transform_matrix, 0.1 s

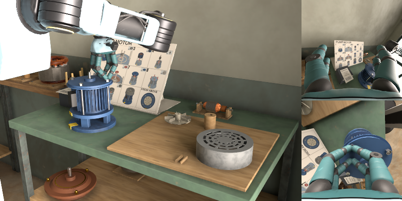R 427 -34 189, 0 -1 -100, -95 33 -1, 0, tips 20 -6 130, 19 8 130, -19 5 131, -19 -5 131. L 412 366 404, 80 -60 -7, -55 -77 31, 112, tips 19 66 131, 19 -66 131, -19 -66 131, -19 66 131. Base. Camera -441 -784 472, 80 51 -32, 54 -84 -1
right matrix: -0.326 -0.945 0.003 0.427 -0.945 0.326 -0.009 -0.034 0.008 -0.006 -1.000 0.189; gripper: 0.000; thumb: 0.020 -0.006 0.130; index: 0.019 0.008 0.130; middle: -0.019 0.005 0.131; ring: -0.019 -0.005 0.131
left matrix: 0.244 -0.553 0.797 0.412 0.211 -0.771 -0.600 0.366 0.947 0.315 -0.071 0.404; gripper: 0.112; thumb: 0.019 0.066 0.131; index: 0.019 -0.066 0.131; middle: -0.019 -0.066 0.131; ring: -0.019 0.066 0.131
base: 0.000 0.000 0.000

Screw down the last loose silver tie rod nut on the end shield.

right matrix: -0.829 -0.559 -0.006 0.435 -0.559 0.829 -0.001 -0.041 0.006 0.002 -1.000 0.184; gripper: 0.001; thumb: 0.019 0.009 0.123; index: 0.019 -0.013 0.119; middle: -0.019 -0.016 0.118; ring: -0.019 0.016 0.118
left matrix: 0.244 -0.553 0.796 0.412 0.210 -0.772 -0.600 0.366 0.947 0.313 -0.072 0.404
